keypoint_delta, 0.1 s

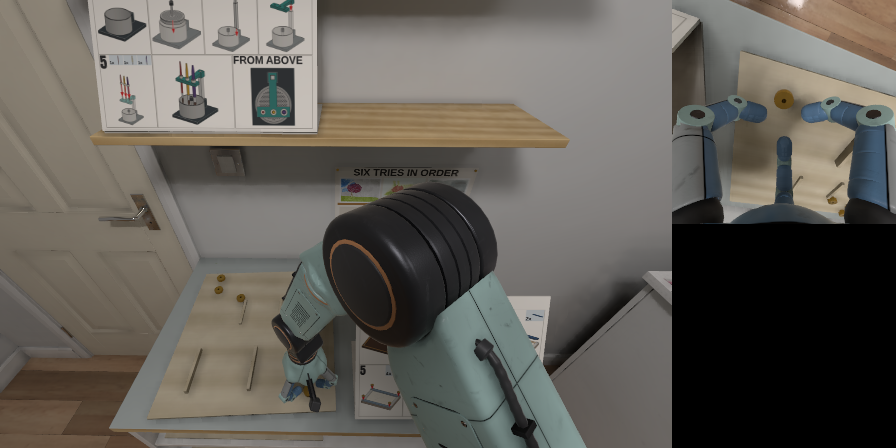R -67 711 289, 0 100 1, -98 0 21, 40, tips 0 -28 132, 24 14 133, -24 14 132. Base. Camera 771, 0 63 78, 100 0 0

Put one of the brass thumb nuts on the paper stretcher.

R499513497504501499495501500t500500500i500500500m500500499 B500500500
